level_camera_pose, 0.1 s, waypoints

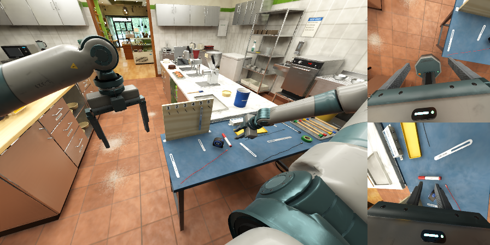R 344 557 623, -15 86 49, -13 48 -87, 40. L -198 305 337, 0 100 0, 81 0 58, 128. Base. Camera 679, 0 59 80, 100 0 0
R586639406485586549487548413040 L451576334500600500581500558128 B500500500

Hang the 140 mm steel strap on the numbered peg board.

R592641404488592538465532412040
